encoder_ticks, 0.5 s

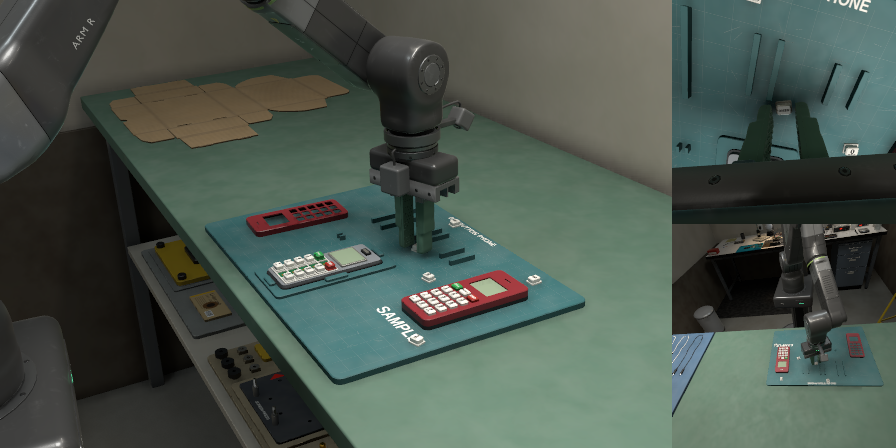R joints -22 56 73 0 51 -1, 620 159 25, 0 0 -100, 40 -92 0, 20. Torso joints 455. Base. Camera 197 -777 507, 29 87 -40, 94 -35 -6
1794,2687,2880,2046,2623,2037,20,455,0,0,2048

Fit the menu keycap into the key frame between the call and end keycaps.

1795,2686,2880,2047,2623,2036,10,455,0,0,2048
